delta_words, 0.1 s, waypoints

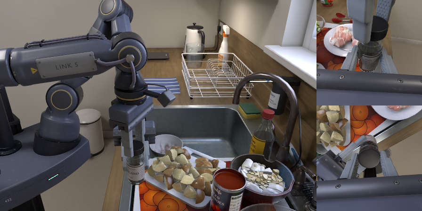R -56 360 499, 0 100 0, -44 0 -90, 41. L -56 420 503, 10 34 -94, -99 0 -10, 41. Camera 735, 0 45 89, 100 0 0

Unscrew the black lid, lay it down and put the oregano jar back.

R left 1 up 3 ccw 1 close 10 L away 1 ccw 1 close 10
